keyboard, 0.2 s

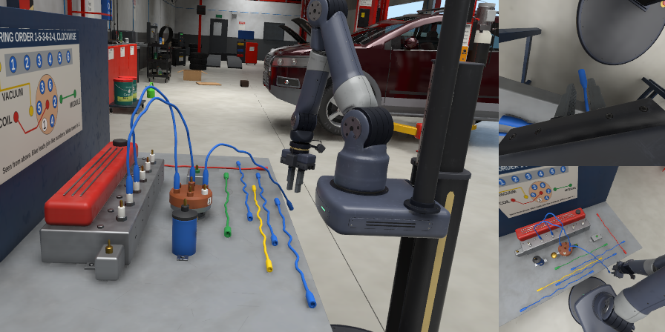R 177 472 1443, -6 100 -7, 70 -1 -72, 23. Base. Camera 1293, 2 27 96, 100 -6 0

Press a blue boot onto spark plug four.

> a1 f18 s1
